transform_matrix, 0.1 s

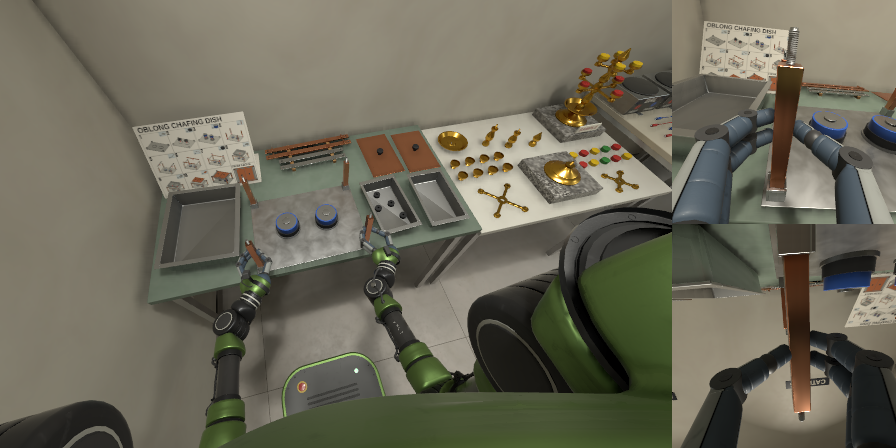R 533 -266 123, 99 4 -10, -4 100 -2, 14, tips 0 0 141, 12 31 146, -12 31 146. L 534 149 139, 99 -1 -11, -1 -100 0, 14, tips 0 15 145, 12 -16 146, -12 -16 145. Base. Camera 99 -17 930, 51 -13 -85, -25 -97 0
right matrix: -0.100 -0.042 0.994 0.533 -0.021 0.999 0.040 -0.266 -0.995 -0.016 -0.101 0.123; gripper: 0.014; thumb: 0.000 0.000 0.141; index: 0.012 0.031 0.146; middle: -0.012 0.031 0.146
left matrix: 0.114 -0.013 0.993 0.534 0.000 -1.000 -0.013 0.149 0.993 0.002 -0.114 0.139; gripper: 0.014; thumb: 0.000 0.015 0.145; index: 0.012 -0.016 0.146; middle: -0.012 -0.016 0.145
base: 0.000 0.000 0.000

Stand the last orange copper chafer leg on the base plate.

right matrix: -0.100 -0.042 0.994 0.533 -0.020 0.999 0.040 -0.266 -0.995 -0.016 -0.101 0.117; gripper: 0.000; thumb: 0.000 0.015 0.132; index: 0.012 0.013 0.141; middle: -0.012 0.013 0.142
left matrix: 0.115 -0.014 0.993 0.534 0.000 -1.000 -0.014 0.149 0.993 0.002 -0.115 0.132; gripper: 0.001; thumb: 0.000 -0.008 0.134; index: 0.012 0.004 0.137; middle: -0.012 0.003 0.137
